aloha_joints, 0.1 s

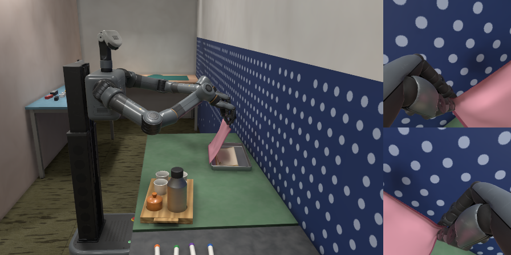R joints 52 39 -42 93 26 -75 54, 723 -142 261, 20 -1 -98, 98 -7 20, 0, tips 17 37 124, 24 51 125, 6 46 124, -14 43 56. L joints 64 42 -57 89 36 -65 57, 737 90 259, 20 -2 -98, -98 8 -20, 0, tips 15 -41 124, 24 -52 125, 6 -51 125, -14 -43 56. Torso joints 665. Base. Camera 428 -1707 736, 5 95 -31, 100 -5 2
[1.109, 0.740, -0.989, 1.550, 0.624, -1.136, 0.999, 0.00, 0.015, -0.041, 0.124, 0.024, -0.052, 0.125, 0.006, -0.051, 0.125, -0.014, -0.043, 0.056, 0.915, 0.686, -0.732, 1.619, 0.450, -1.313, 0.947, 0.00, 0.017, 0.037, 0.124, 0.024, 0.051, 0.125, 0.006, 0.046, 0.124, -0.014, 0.043, 0.056, 0.665, 0.000, 0.000, 0.000]

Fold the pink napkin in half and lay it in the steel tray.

[1.150, 0.668, -1.004, 1.391, 0.625, -1.065, 0.951, 0.00, 0.019, -0.053, 0.120, 0.023, -0.043, 0.123, 0.006, -0.047, 0.123, -0.013, -0.043, 0.056, 0.969, 0.640, -0.748, 1.472, 0.454, -1.236, 0.911, 0.00, 0.018, 0.049, 0.120, 0.023, 0.043, 0.123, 0.006, 0.042, 0.121, -0.013, 0.043, 0.057, 0.665, 0.000, 0.000, 0.000]
